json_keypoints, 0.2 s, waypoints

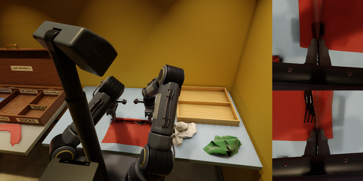R 484 -129 820, 0 0 -100, 100 -1 0, 2. L 482 116 816, 0 0 -100, -100 1 0, 2. Base. Camera -358 -233 1634, 81 17 -56, 16 -98 -7
{"right": {"points": [484.4, -129.2, 939.5, 473.2, -128.8, 819.5, 495.0, -129.0, 819.5]}, "left": {"points": [481.8, 116.2, 935.5, 471.2, 116.5, 815.5, 492.9, 116.2, 815.5]}, "base": [0.0, 0.0, 0.000]}

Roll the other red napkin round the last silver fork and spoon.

{"right": {"points": [484.9, -128.8, 939.7, 463.5, -128.3, 819.8, 505.3, -128.7, 819.7]}, "left": {"points": [482.2, 116.6, 935.9, 461.5, 117.0, 815.8, 503.2, 116.6, 815.9]}}
